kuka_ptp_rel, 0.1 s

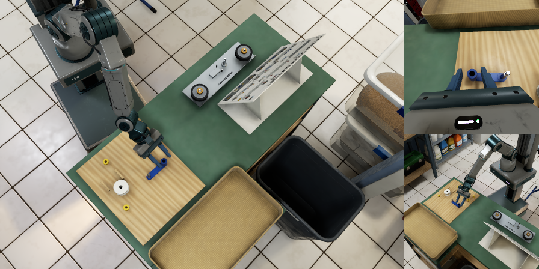R joints -17 43 -19 113 136 29 40, 681 66 54, 69 23 -69, 31 -95 -1, 43. Torso joints 492. Base. Camera 1082 -72 1486, -27 21 -94, 53 84 4

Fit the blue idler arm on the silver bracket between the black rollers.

PTP_REL {A1 -0.05, A2 0.59, A3 -0.08, A4 -0.19, A5 0.44, A6 0.34, A7 -0.28}
